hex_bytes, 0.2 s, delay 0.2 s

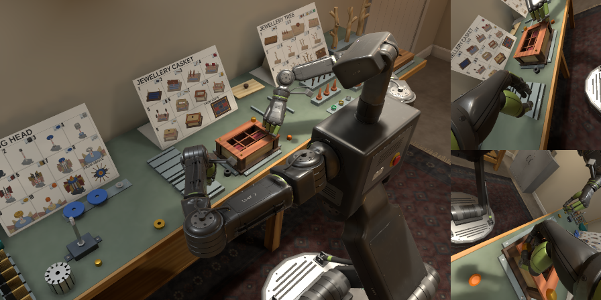R 183 1045 1254, -10 99 0, -29 -3 -96, 8, tips 17 30 106, 18 63 108, 6 44 71, -10 40 63, -21 39 57. L -62 1001 973, 1 100 0, -13 0 -99, 13, tips 15 -33 124, 23 -61 125, 6 -61 126, -9 -40 66, -21 -39 59. Base. Camera 1125, -1 67 75, 100 1 0

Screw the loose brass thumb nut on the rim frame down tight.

7FE7FD7F98017F2A8EFFF8008008008008008008008017E88018007DE7FA7FE7EB800800800800800800DC3800800800800800800800800800800800800800800800800800800
